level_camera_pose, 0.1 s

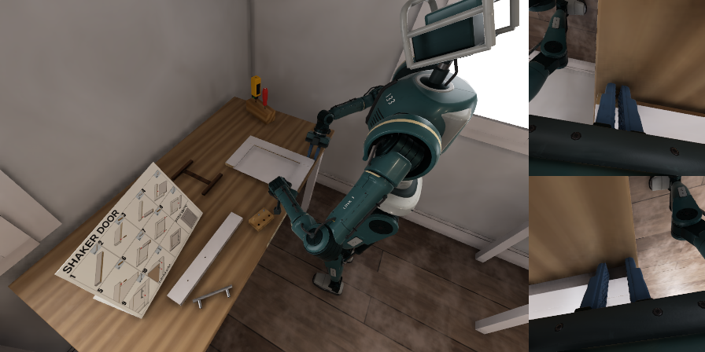R 262 901 917, -21 91 -36, 87 0 -49, 24. L 121 903 668, 25 87 43, -86 0 50, 6. Base. Camera 1719, 2 75 66, 100 -2 0
R566725479479591464587500451024 L530726417525587543414500550006 B500500500

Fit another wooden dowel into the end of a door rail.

R565725478 L532725420525586544414500550000
